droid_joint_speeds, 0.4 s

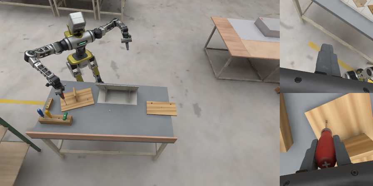R joints -46 117 30 92 108 -72 -45, 431 -429 189, -1 -2 -100, -87 49 0, 27. L joints 85 106 -67 124 -78 69 0, 366 398 310, 54 -20 -82, -34 -94 0, 0. Torso joints 421. Base. Camera 1486 -545 1437, -40 45 -79, 65 75 10

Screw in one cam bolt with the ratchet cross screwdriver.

[0.02, 0.06, -0.08, -0.02, 0.08, 0.05, 2.15, 1.00, 0.00, 0.00, -0.01, 0.00, 0.00, -0.01, 0.00, 1.00, 0.003, 0.000, 0.000, 0.000]
